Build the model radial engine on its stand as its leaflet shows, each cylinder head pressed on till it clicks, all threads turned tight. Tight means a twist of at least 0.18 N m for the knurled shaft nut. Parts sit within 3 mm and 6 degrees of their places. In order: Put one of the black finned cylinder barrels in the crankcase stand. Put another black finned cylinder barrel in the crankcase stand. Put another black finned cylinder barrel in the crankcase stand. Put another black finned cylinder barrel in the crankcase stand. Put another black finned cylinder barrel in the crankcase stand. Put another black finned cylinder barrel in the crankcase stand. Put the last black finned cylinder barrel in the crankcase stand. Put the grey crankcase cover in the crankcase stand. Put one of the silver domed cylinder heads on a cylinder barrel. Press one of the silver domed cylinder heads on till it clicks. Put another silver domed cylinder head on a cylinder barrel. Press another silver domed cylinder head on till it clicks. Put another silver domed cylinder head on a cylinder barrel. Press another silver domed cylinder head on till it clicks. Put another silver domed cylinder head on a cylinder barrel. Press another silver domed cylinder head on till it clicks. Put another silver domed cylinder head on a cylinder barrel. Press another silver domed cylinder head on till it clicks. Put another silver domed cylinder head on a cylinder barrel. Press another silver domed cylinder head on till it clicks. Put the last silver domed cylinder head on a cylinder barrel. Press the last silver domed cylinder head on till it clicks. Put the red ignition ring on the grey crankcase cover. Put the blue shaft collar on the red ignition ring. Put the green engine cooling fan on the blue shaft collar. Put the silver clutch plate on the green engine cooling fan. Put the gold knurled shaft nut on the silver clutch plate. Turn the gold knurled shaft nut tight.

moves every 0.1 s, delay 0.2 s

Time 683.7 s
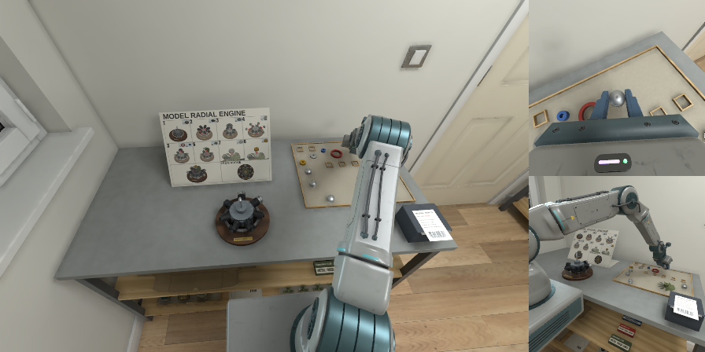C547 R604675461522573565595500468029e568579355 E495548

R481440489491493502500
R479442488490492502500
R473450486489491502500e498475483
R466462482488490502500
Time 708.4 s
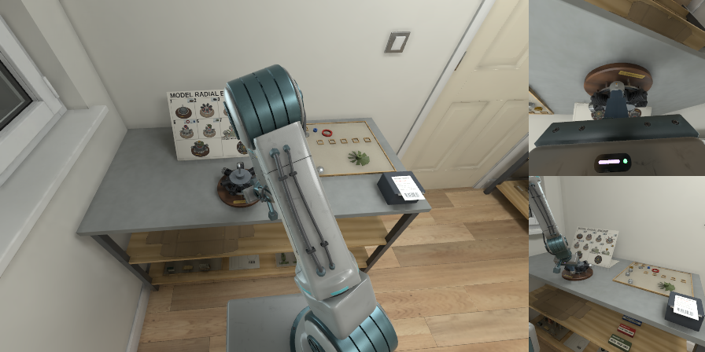C547 R491673391470579554413501451000e501543328 E495548

R491513512
R491513513
R491513512
hold
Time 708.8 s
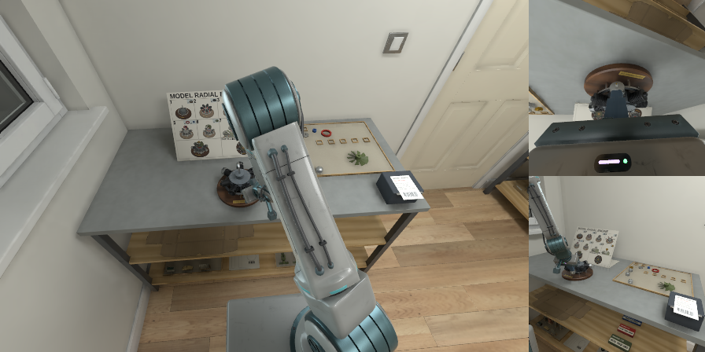C547 R491673392470579554413501451000e500544330 E495548

hold
R492512511
R493510510
R495508507
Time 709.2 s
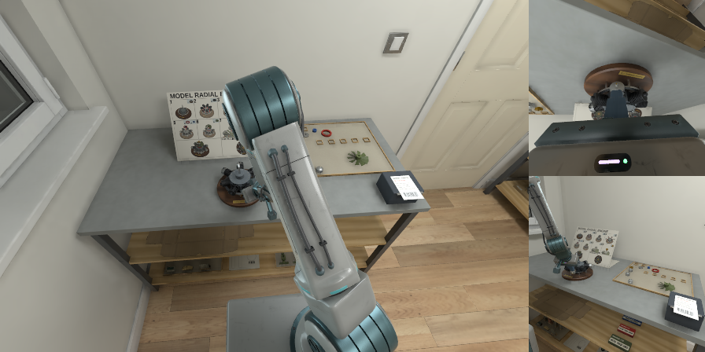C547 R491673392470579554413501451000e500544330 E495548

R498504504500500500500
R501498501
R504492498499498499511
R509489498497494498500
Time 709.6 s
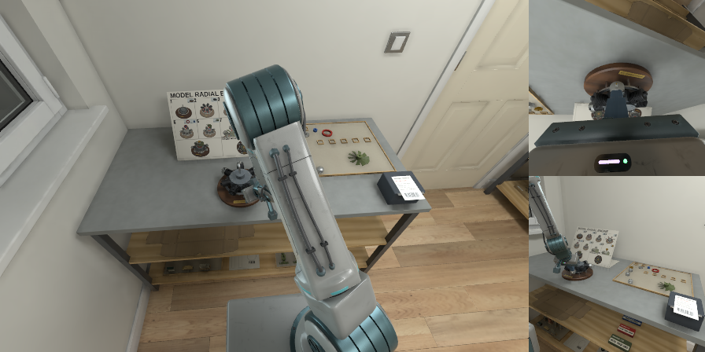C547 R491672391471579554413501451000e501543328 E495548

R514487500496490497513
R517491503495488496500
R516494504495488496508
R514497504495488496500
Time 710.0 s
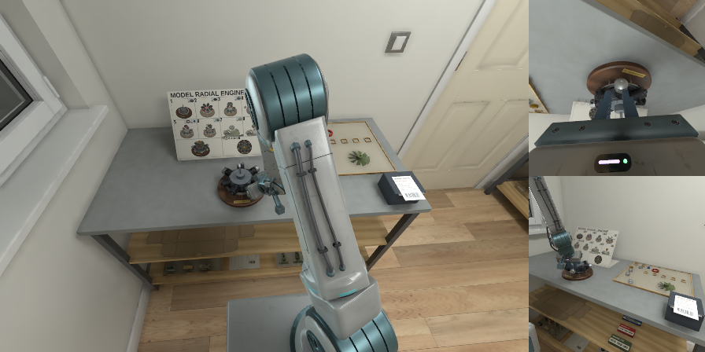C547 R496668391468582547418501443019e509539327 E495548

R513499504495489496507
R512500504495489495500e525501507
R512500505496488495505
R514501506495486494500
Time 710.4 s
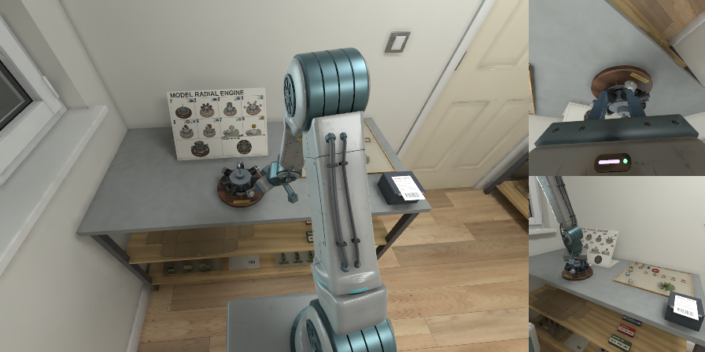C547 R502667393466588534430501429034e525537330 E495548

R517503505494483493503
R518504505494481491500
R521503506494479490500
R524504508494477487500
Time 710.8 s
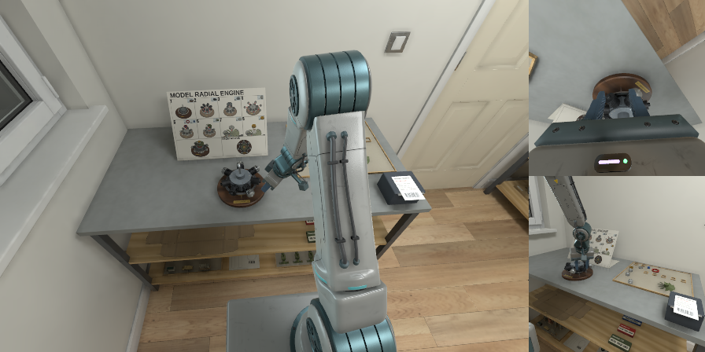C547 R507668395468592522445501417042e525539332 E495548

R526505510495474485500
R527505511496472485500
R527505512498472485500
R528505512500472484500
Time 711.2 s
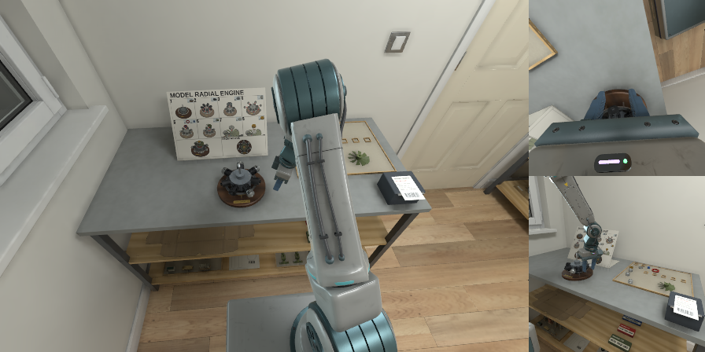C547 R518669399482598504482501402042e517546337 E495548

R527504513501472484500
R527504514502472484500
R527504515504472485500
R527504516506472485500
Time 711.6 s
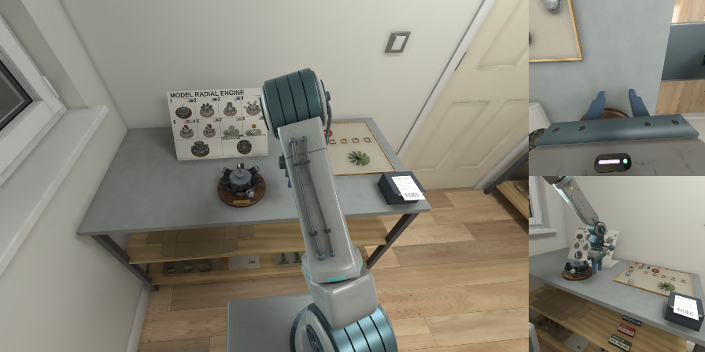C547 R529671404504600502523501403042e513551341 E495548

R527503516507473486500
R525503516508473486500
R525503517510472487500
R524503517511472489500
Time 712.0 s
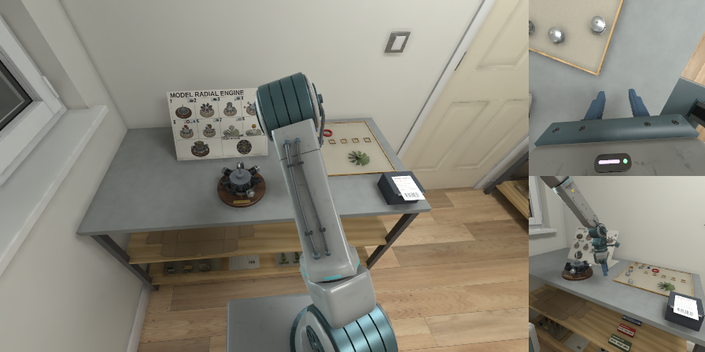C547 R539672410519597513555501416042e512552341 E495548

R524502518512472490500
R523502519513472491500
R522502519514472492500
R523502518515473494500
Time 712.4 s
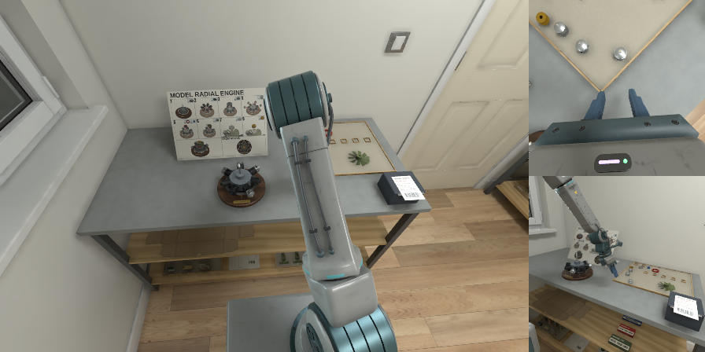C547 R550674418523589540586500449042e518551343 E495548

R523503518515474496500
R522506518513476497500
R521509517512479498500
R517509513509484499500
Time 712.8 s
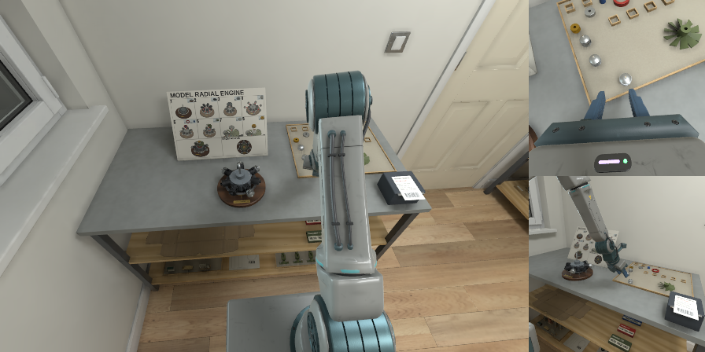C547 R559675426510577563599500484042e538553346 E495548

R512506509506490500500
R506502505503495501500
hold
hold
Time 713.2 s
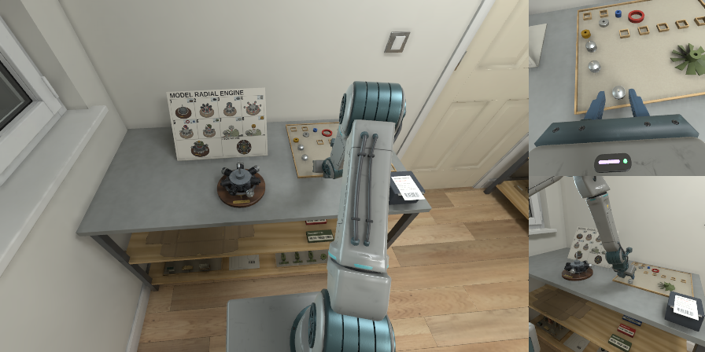C547 R565678430500571571600500501042e552558348 E495548

hold
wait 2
R501505503
R501510506
R501516510
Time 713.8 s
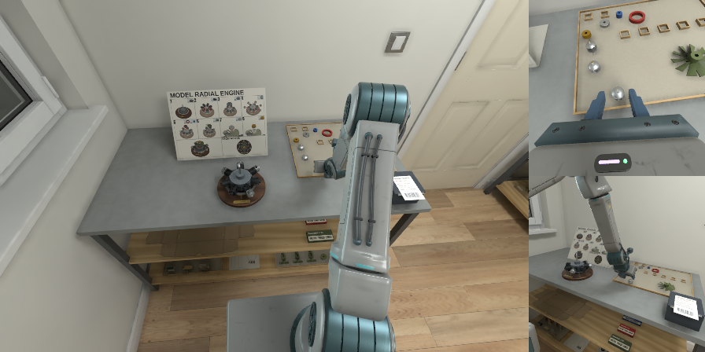C547 R565678430499571571600501501042e552558348 E495548

R500518512
R500515510
R500510506
hold
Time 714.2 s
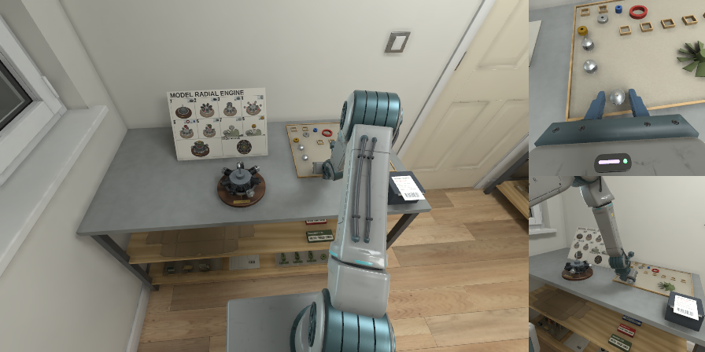C547 R565685434499571571600501501042e553563352 E495548

hold
hold
R500500500500500500460
R500500500500500500460
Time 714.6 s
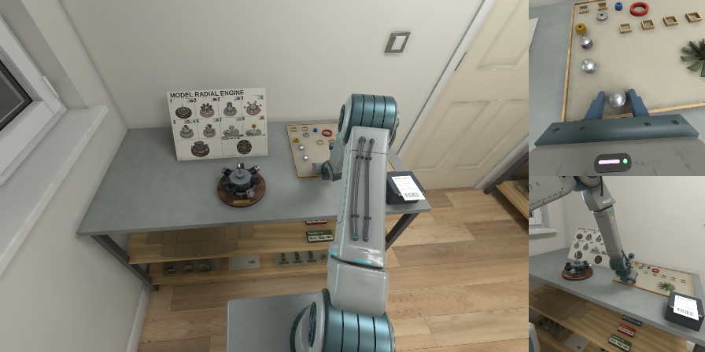C547 R565686435499571571600501501042e553566353 E495548

R500500500500500500471
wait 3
R500497500
R499494500
R495486497497503500500
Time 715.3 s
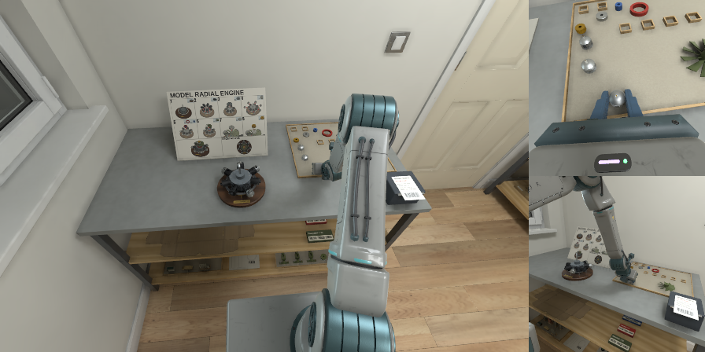C547 R565686435499571571600501501028e553566353 E495548

R490480493494506500500
R480476488489512500500
R472477482484518501500
R468482480480522504500
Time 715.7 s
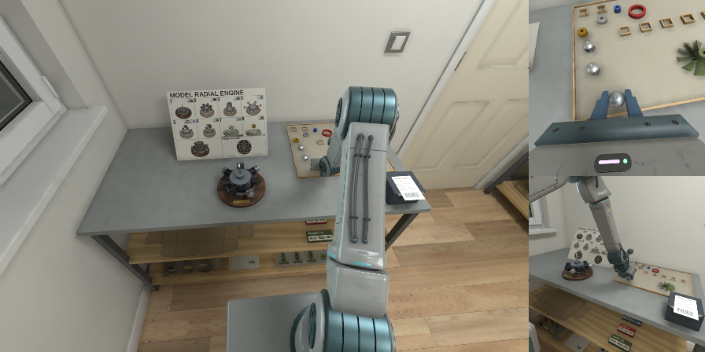C547 R561679432505576565600501492028e546558350 E495548

R469488480478524505500
R475495482478525507500
R476499483479525509500
R478501484480525511500
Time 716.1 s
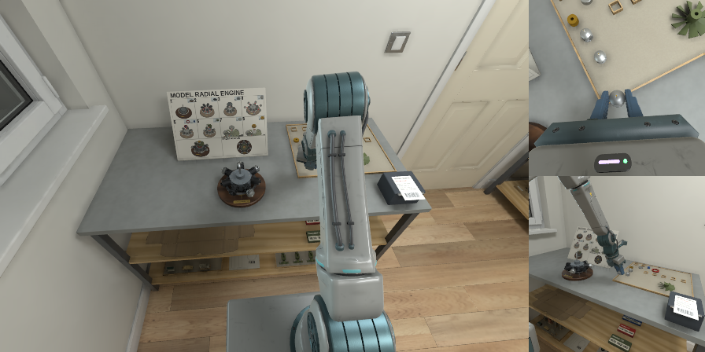C547 R549673425515592537592501460028e529552345 E495548

R478501485481524513500
R477501486482524514500
R476500487484524516500
R475499487485524517500
